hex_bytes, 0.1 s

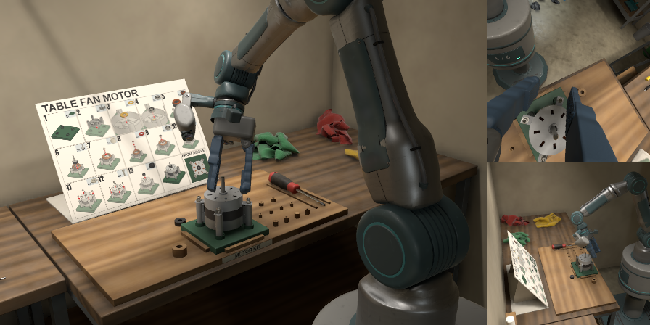R -66 427 1017, -18 82 -54, -98 -12 14, 49. Base. Camera 579, -1 35 94, 100 2 0

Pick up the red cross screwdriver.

7AA7DC6FB8547B679F70C800800800
